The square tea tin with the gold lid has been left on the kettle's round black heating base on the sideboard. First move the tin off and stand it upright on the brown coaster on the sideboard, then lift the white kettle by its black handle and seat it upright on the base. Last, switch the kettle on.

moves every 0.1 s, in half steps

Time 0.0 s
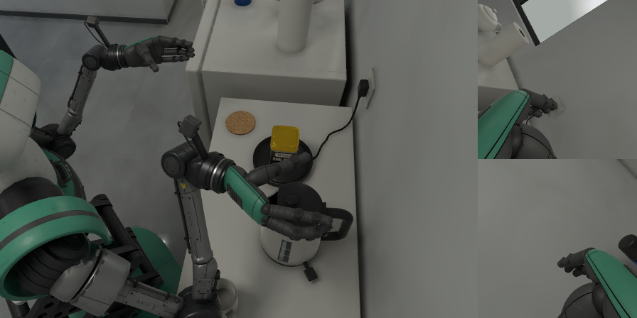C556 R525617311599498515514495401096t515488623i521606624m504606625r487607622l472604602e474687278 L454647422576488436435492424096t515512623i521394624m504394625r487393622l472396602e351716408

hold
L509508494501496504500
L525524486506492509500
L547544474511486518500e513502494
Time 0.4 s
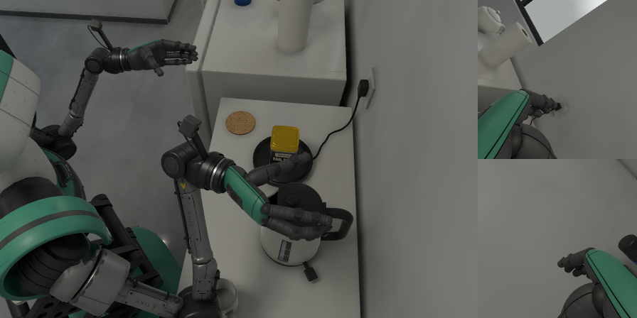C556 R525617311599498515514495401096t515488623i521606624m504606625r487607622l472604602e474687278 L457651421579493439439492421096t515512623i521394624m504394625r487393622l472396602e351716407

L569564464514480527500e520500500
L583576456517476531500e530496505
L588580453519474532500e541492511
L586578452521474532500e554488514
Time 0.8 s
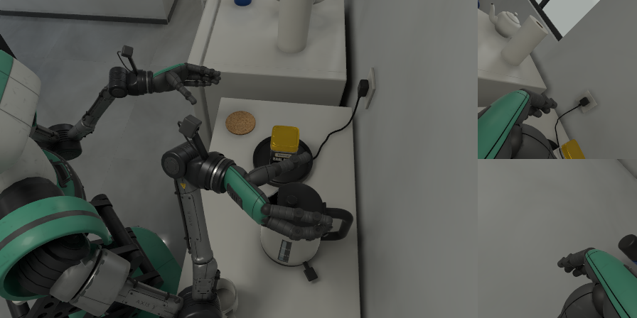C556 R525617311599498515514495401096t515488623i521606624m504606625r487607622l472604602e474687278 L475668412587517454455490411096t515512623i521394624m504394625r487393622l472396602e357715408

L586578452521474532500e565478524
L588578453519474532500e577466536
L588580453518472534500e590452540
L583576456519474532500e599448528
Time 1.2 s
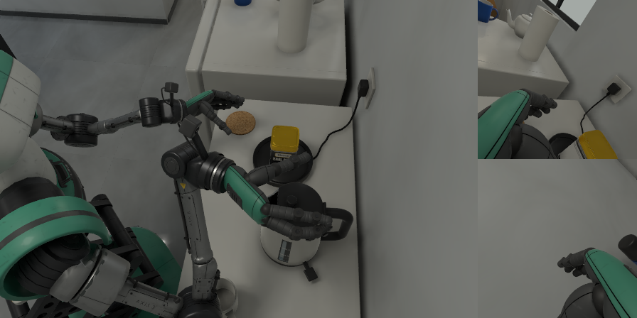C556 R525617311599498515514495401096t515488623i521606624m504606625r487607622l472604602e474687278 L493686403587543474474494404096t515512623i521394624m504394625r487393622l472396602e373709414

L576566461517478527500e593458492
L560554468512484522500e573474468
L541536475509488516500e551484466
L521520485506492509500
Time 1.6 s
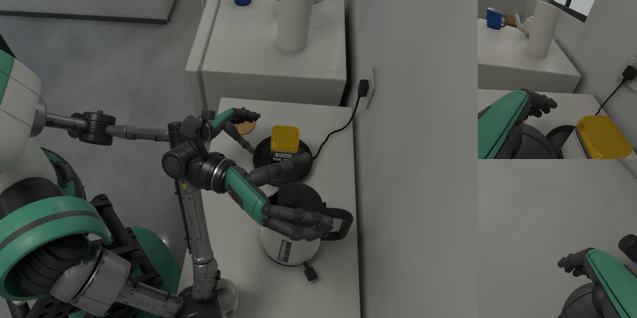C556 R525617311599498515514495401096t515488623i521606624m504606625r487607622l472604602e474687278 L503696398582556488485499401096t515512623i521394624m504394625r487393622l472396602e388702410

R498498500
L500502500
hold
Lm500501500r500501500
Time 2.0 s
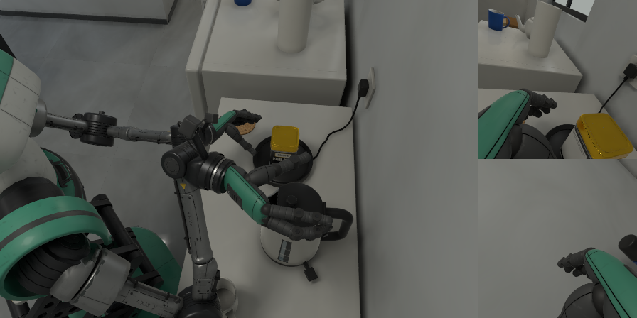C556 R525617311599498515514495401096t515488623i521606624m504606625r487607622l472604602e474687278 L504697397581557489487501401096t515512623i521394624m504394625r487393622l472396602e390702409

L509506497t500499500i500503501r500505500l500503502
L523518496t500486503i500507502m500504500
L538530492t500498501i500502501m500503500r500502500l500501501
L546538490500502500500t500490502i500505501r500501500l500501501e527478497
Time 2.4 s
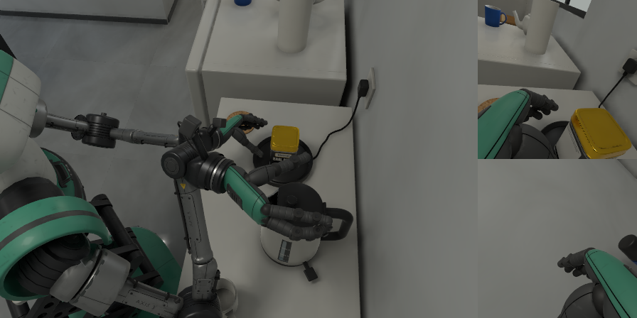C556 R525617311599498515514495401096t515488623i521606624m504606625r487607622l472604602e474687278 L510702396581557489487500401093t515506625i521399626m504397625r488398622l472398604e392701407

L551540489t500503499i500499500m500502500e535466510
L550540493e538458513
L544536494e535462506
L533526496e530466505
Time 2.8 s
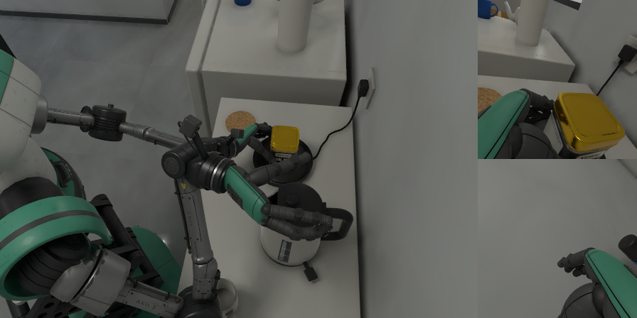C556 R525617311599498515514495401096t515488623i521606624m504606625r487607622l472604602e474687278 L520710395581557489486500401093t515507624i521398626m504399625r488398622l472399604e400693408

L519518495e518478503
hold
L500500500
hold
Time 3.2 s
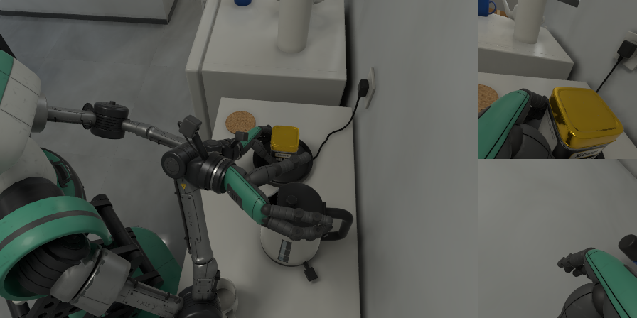C556 R525617311599498515514495401096t515488623i521606624m504606625r487607622l472604602e474687278 L521712394581557489486500401093t515507624i521398626m504399625r488398622l472399604e402691409

Li500499500m500501500l500498499
Lt500494500i500503500m500505500r500505500l500502501
Li500503500m500505500l500502501
Li500501499m500505500r500505500
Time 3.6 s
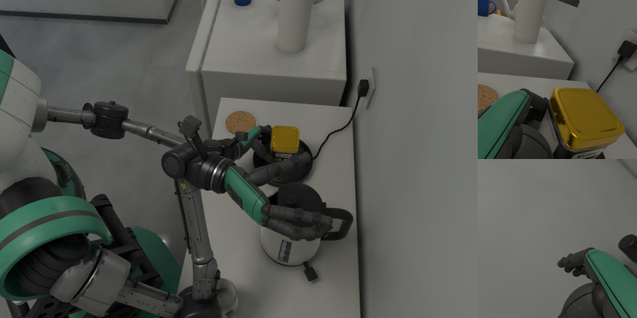C556 R525617311599498515515495401096t515488623i521606624m504606625r487607622l472604602e474687278 L521712394581557489486500401083t515502624i521404627m504403625r488403622l472400605e402691409

Lt500495500i500493498m500505500r500505500l500501501
Lt500495500m500505500r500505500
Lt500494500m500505500r500505500l500502501
Lt500495500m500505500r500505500l500505502
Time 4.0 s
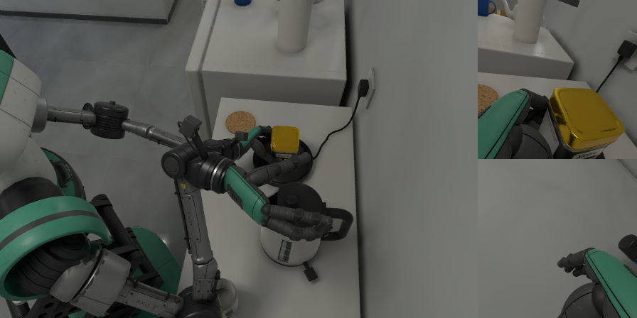C556 R525617311599498515514495401096t515488623i521606624m504606625r487607622l472604602e474687278 L521712394581557489486500401078t515497624i521397625m504409625r488409622l472403606e402691409

Lt500499500m500505500r500505500l500505502
Lm500501500r500505500l500505502
Lt500485500i500506502m500503500r500497500l500499500
Lt501470497i500514503m500507499
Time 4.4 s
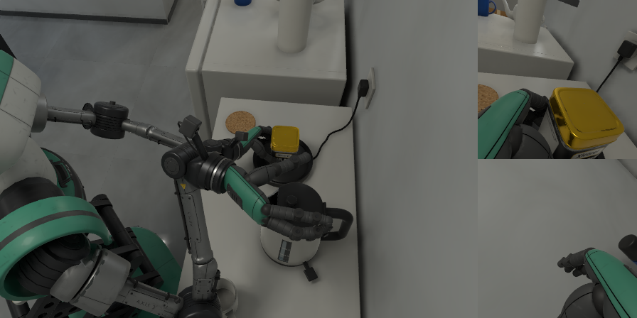C556 R525617311599498515514495401096t515488623i521606624m504606625r487607622l472604602e474687278 L521712394581557489486500401073t515494624i521401626m504410625r488411622l473409608e402691409

Lt502461494i499519503m500510499
L500486500t502465494i500514502m500513498e503490507
L500466500t502463493m500513499r500501500l500501500e509476518
L487448514e500476535
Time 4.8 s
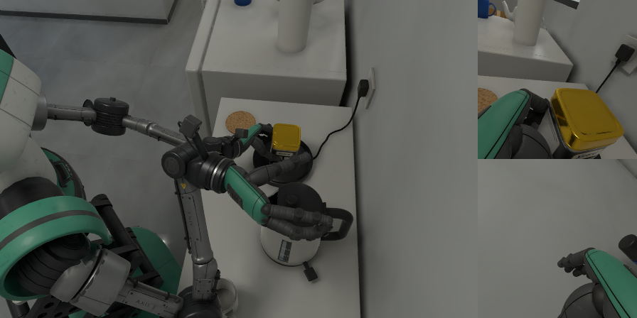C556 R525617311599498515514495401096t515488623i521606624m504606625r487607622l472604602e474687278 L521707394581557489486500401070t513493625i521406627m504411625r488409622l473408608e403689410

L467448539500496500500t505462493e481490549
L446462564500494500500e459504560
L436482576500494500500e444512563
L431496581500494500500e433518559
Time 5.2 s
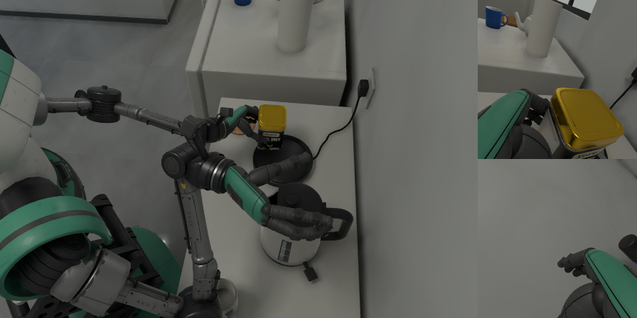C556 R525617311599498515515495401096t515488623i521606624m504606625r487607622l472604602e474687278 L512701405581558491489500401070t514493625i521406627m504411625r488409622l473408608e396688422

L428502583500494500500e426522550
L428500583500494498500e425516548
L431500581500494498500e425508548
L436510574500494500500e430504542
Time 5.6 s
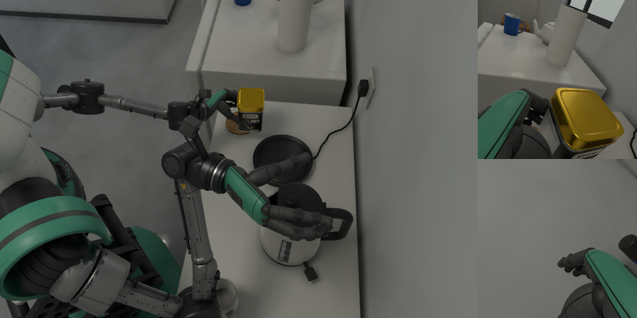C556 R525617311599498515515495401096t515488623i521606624m504606625r487607622l472604602e474687278 L496702424582557495494500400070t514493625i521406627m504411625r488409622l473408608e380692432

L444524565500494500500e436504531
L461532546e452504518
L482534521500498500500t505462493i499510502e475506506
L495524505
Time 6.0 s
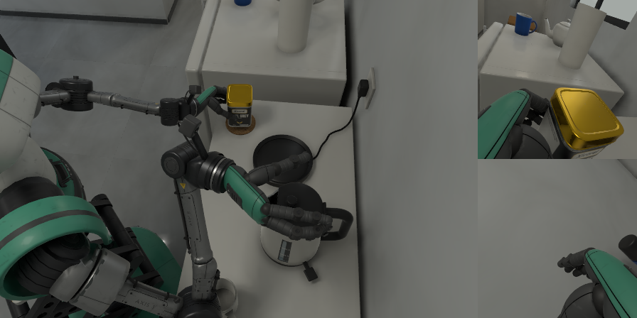C556 R525617311599498515515495401096t515488623i521606624m504606625r487607622l472604602e474687278 L489709432582558497496500400069t515492625i520406628m504410625r488409622l473408608e370692436

L500510500
hold
Lt504465493m501515499
hold
hold
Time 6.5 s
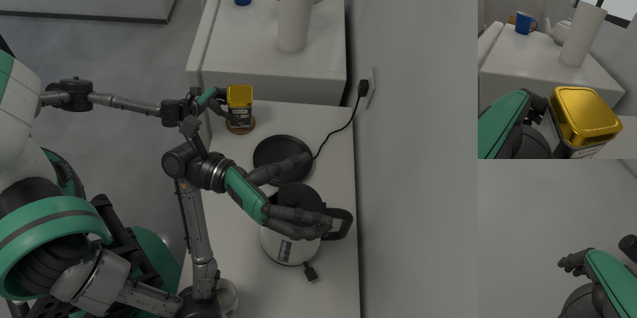C556 R525617311599498515514495401096t515488623i521606624m504606625r487607622l472604602e474687278 L489709432582558497496500400069t516491625i520405627m504409625r488409622l473408608e370693436

L498510498
L498520498
L498526498t502465493m500515498
L498520500
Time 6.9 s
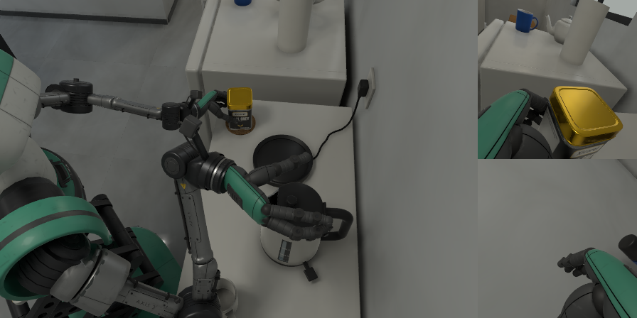C556 R525617311599498515514495401096t515488623i521606624m504606625r487607622l472604602e474687278 L489712432582558497496500400069t516491625i520405627m504409625r488409622l473408608e369694435

L498512500
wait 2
Lt501465493
Lt500473496i500508501m500511499
Lt500491500i500503501m500504500
L500502500t500501500i500499500m500499500r500499500
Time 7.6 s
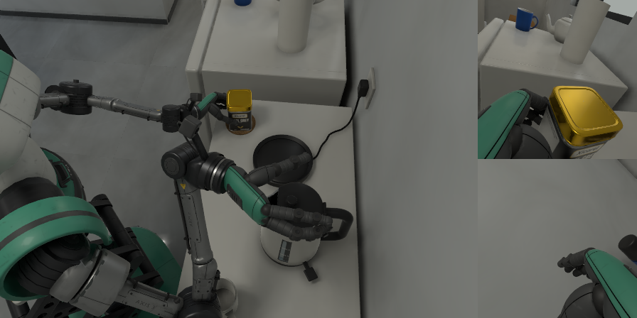C556 R525617311599498515514495401096t515488623i521606624m504606625r487607622l472604602e474687278 L489714432582557497496500400070t517492625i520405627m504409625r488409622l473408608e369695435

Lt500501500i500498500m500499500r500498500l500498500
Lt500501500i500498500m500498500r500497500l500497499
Lt500501500m500498500r500497500l500497499
Lt499505499i500498499m500495500r500494500l500495498
Lt499515499i500495499m500490500r500491500l500492496
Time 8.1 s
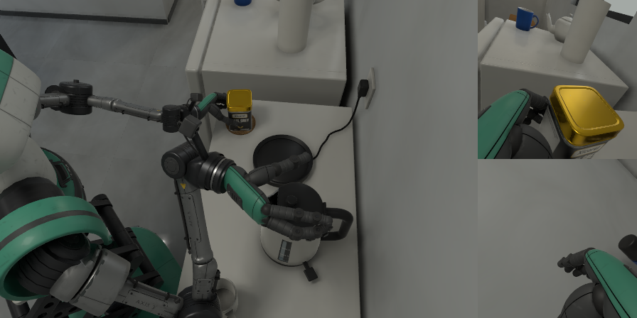C556 R525617311599498515514495401096t515488623i521606624m504606625r487607622l472604602e474687278 L489715432582558497496500400076t517495625i520402627m504405625r488405622l472404607e369695435

Lt499518498i500494498m500488500r500489500l500491495
Li500495499
Lt499505499i500496499r500495500
Ll499497498
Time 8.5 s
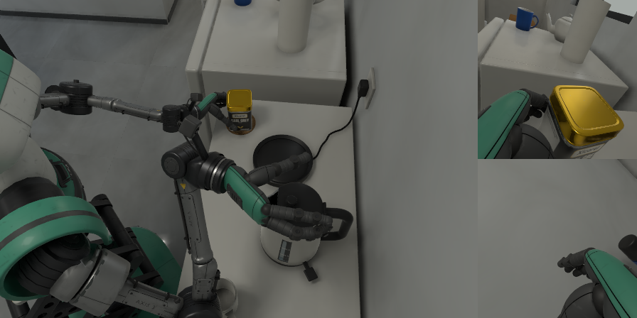C556 R525617311599498515514495401096t515488623i521606624m504606625r487607622l472604602e474687278 L489715432582558497496500400096t515513623i521395624m504394625r487393622l473398604e369695435

L498498500
L484488501
L467474502
L449454501e461484526
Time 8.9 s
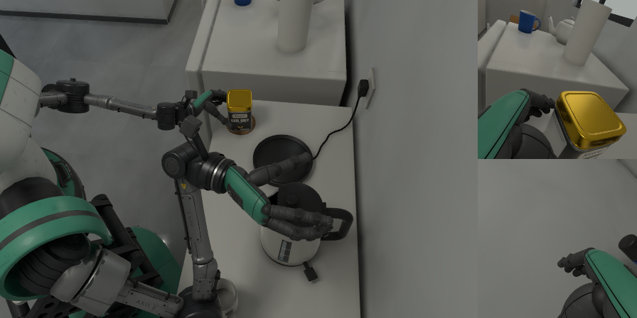C556 R525617311599498515515495401096t515488623i521606624m504606625r487607622l472604602e474687278 L485711432582558497496500400096t515513623i521394624m504394625r487393622l473399604e366694436

L437440501e454478530
L437424503e458474531
L445418502e469472527
L459416501e482472523
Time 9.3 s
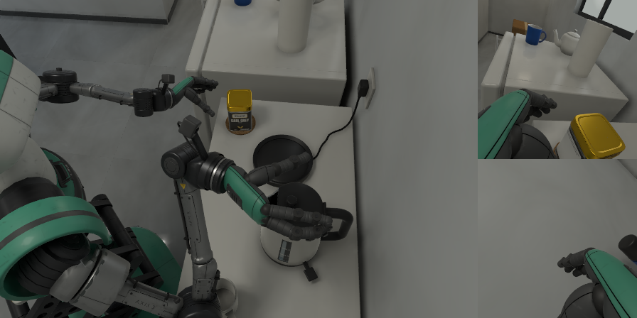C556 R525617311599498515515495401096t515488623i521606624m504606625r487607622l472604602e474687278 L472696433582558497496500400096t515513623i521394624m504394625r487393622l473399604e358689442

L469424501e493474519
L480442500e498482514
L486462500e499488508
L494480499
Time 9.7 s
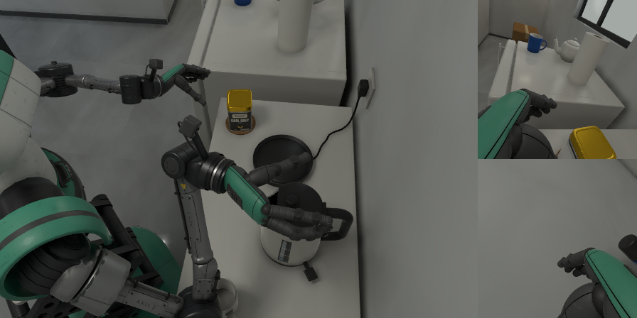C556 R525617311599498515515495401096t515488623i521606624m504606625r487607622l472604602e474687278 L469686433582558497496500400096t515513623i521394624m504394625r487393622l473399604e357685445

hold
L500498500
hold
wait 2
R498494500e496506513 L500496500e499506492
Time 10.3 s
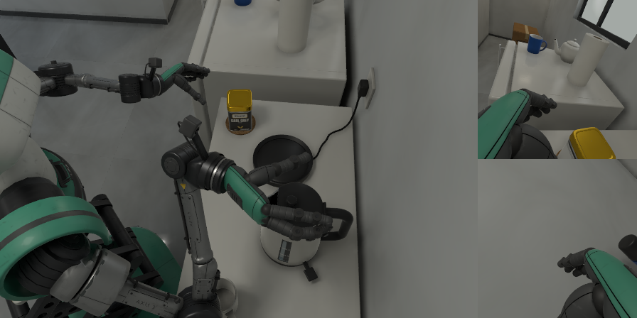C556 R525617311599498515514495401096t515488623i521606624m504606625r487607622l472604602e474687278 L468685433582558497496500400096t515513623i521394624m504394625r487393622l473399604e357685445

R496482499e485516540 L498484500e500518476
R496468499500500498500e473512560 L498466500e499520457
R496456497e466500567 L498454500500500498500e501510449
R498446498e467486571 L498446500e505502446
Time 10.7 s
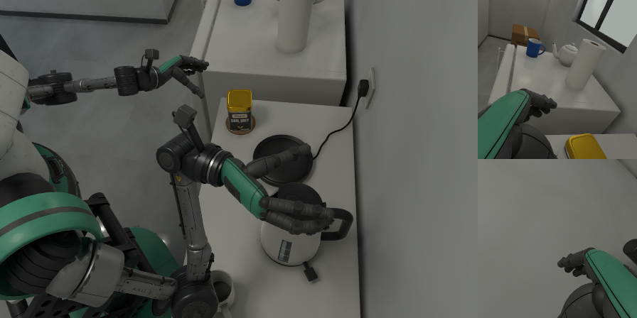C556 R524609310599497515515496401096t515488623i521606624m504606625r487607622l472604602e470689288 L468677433582557497496500400096t515513623i521394624m504394625r487393622l473399604e357688438

R500446498e470478564 L498450498500498500500e507494450
R500450502e471472552 L500454500e506488454
R500456502e469470539 L500456500e503480460
R500460500e470468533 L500458500e500478464
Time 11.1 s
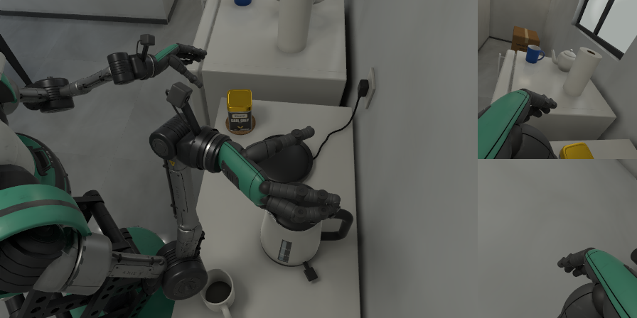C556 R525599310599497514514495401096t515488623i521606624m504606625r487607622l472604602e464683300 L468666433582557497496500400096t515513623i521394624m504394625r487393622l473399604e358685429

R500460500e470468531 L500460500e500478464
R500458502e469466535 L500460498e503478460
R502456502e469462539 L500458500e506478456
R502458500e466462541 L500458500e508478455
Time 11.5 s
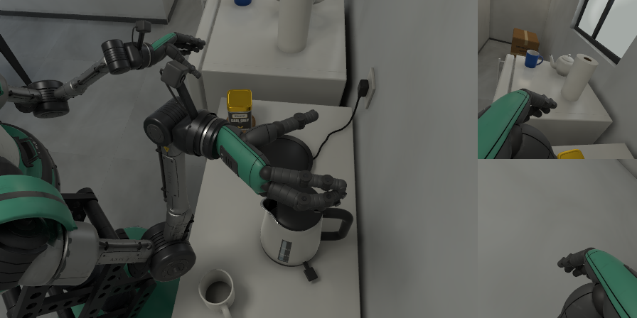C556 R525590311599497514514495401096t515488623i521606624m504606625r487607622l472604602e458675308 L468658433582557497496501400096t515513623i521394624m504394625r487393622l473399604e359681421

R502460500e464464542 L500462500e509480451
R502466502e460466542 L500468500500500502500e508482445
R502478502e455472539 L500480500e505488440
Re461486536 L500494500e505500446
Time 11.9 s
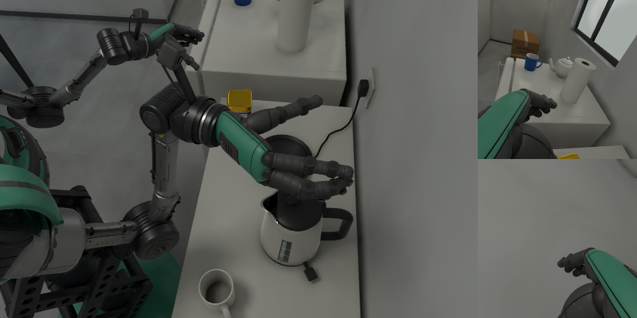C556 R525584311599498514514495401096t515488623i521606624m504606625r487607622l472604602e450668316 L468652433582558497496500400096t515513623i521394624m504394625r487393622l473399604e361677410

L500502500e506508468
Le504508491
hold
hold
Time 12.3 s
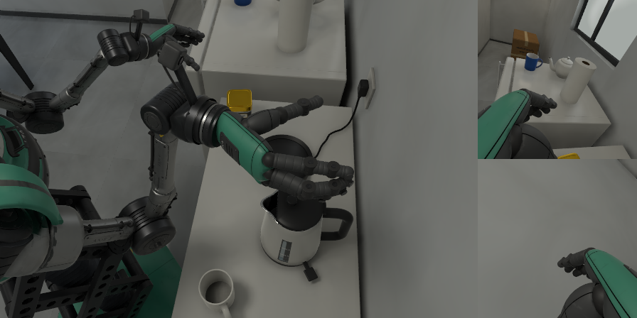C556 R525584311599498514514495401096t515488623i521606624m504606625r487607622l472604602e448668319 L468653433582558497496500400096t515513623i521394624m504394625r487393622l473399604e361678406

R505498509495494505500t500503501i500497501m500497500r500497500l500498501e512496488
R511496520486488510500t500508501i500492501m500491500r500491500l500494503e530492471
R520496536475478516500t500512501i500489501m500488500r500488500l500492504e550486446
R531498552464470522500t500512500i500488500m500488500r500488500e563476432
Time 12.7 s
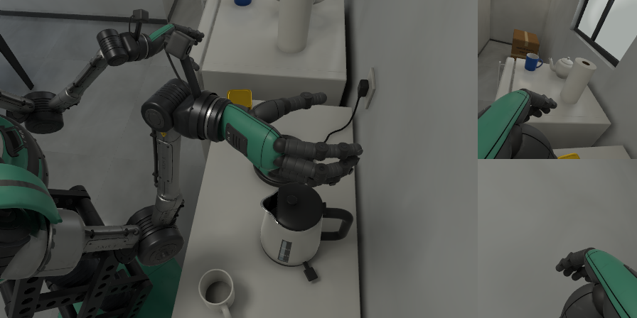C556 R528584317597508525526485405083t515498624i521595626m504596625r488596622l472598606e453667313 L468652433582558497496500400096t515513623i521394624m504394625r487393622l473399604e361678406

R537500565451460524500t500511500i500489500m500488500r500488500l500495502e556470445
R539504576443454524500t500504500i500498500m500498500r500494500l501494503e544468467
R537510580439450524500t501522499i500489500m500493499r500494500l501491503e536470478
R533516579437450521500t500504500i500496500m500496500r500497500e534468478
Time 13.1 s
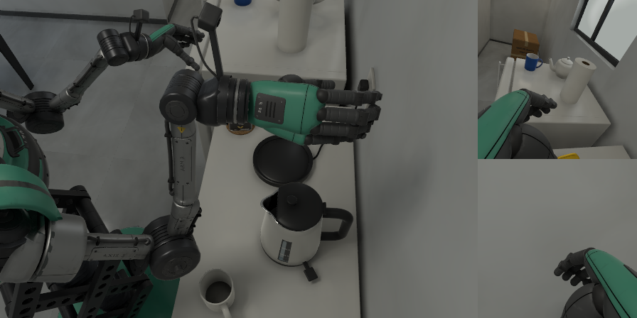C556 R536587333581538544558458430057t515514624i521585626m504587625r488587622l473589609e463661304 L468652433582557497497500400096t515513623i521394624m504394625r487393622l473399604e361678406

R530526574436448517500t500501500m500495500l500496501
R526536570437448513500
R524544561437446511500
R521552554437446509500
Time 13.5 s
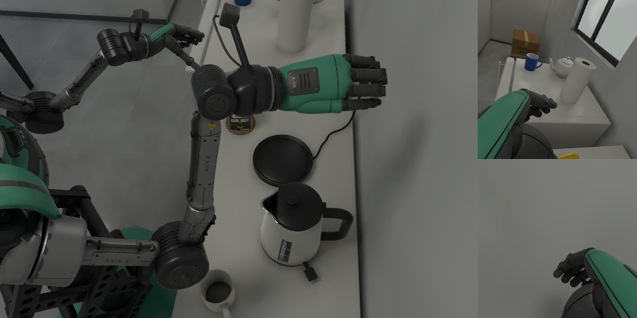C556 R541596347559566546580443479060t515510625i521584626m504584625r488585622l473587609e469655299 L468652433582558497496500400096t515513623i521394624m504394625r487393622l473399604e361678406

R518562546438444507500
R515574539438444505500
R514586527438442503500
R512598514441442502500
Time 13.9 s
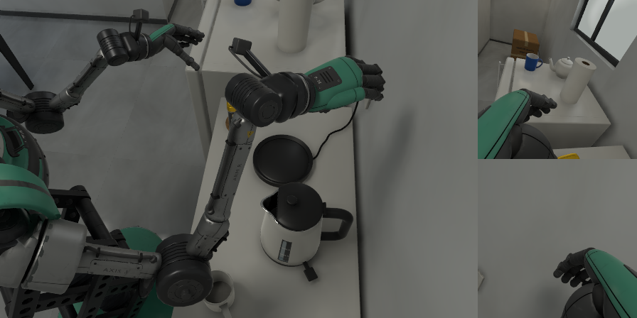C556 R543610354543584533580448529060t515509625i521584626m504584625r488585622l473587609e472651291 L468652433582557497496500400096t515513623i521394624m504394625r487393622l473399604e361678406

R513610498443440500500
R511622486445440500500
R508632467447438499500
R506636452449438499500
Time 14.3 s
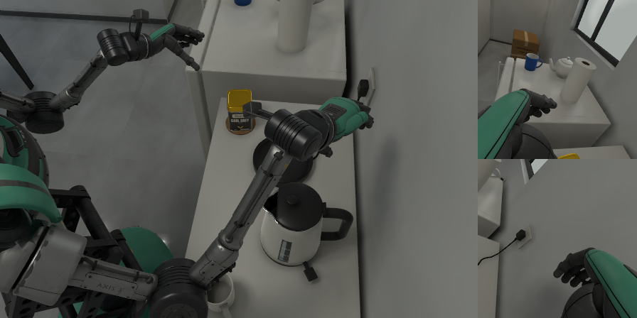C556 R545639349533594510553473581060t515509625i521584626m504584625r488585622l473587609e471651280 L468652433582558497496500400096t515513623i521394624m504394625r487393622l473399604e361678406

R506632442458442499500
R505622438464448498500
R505604438472458497500
R504582444480466498500
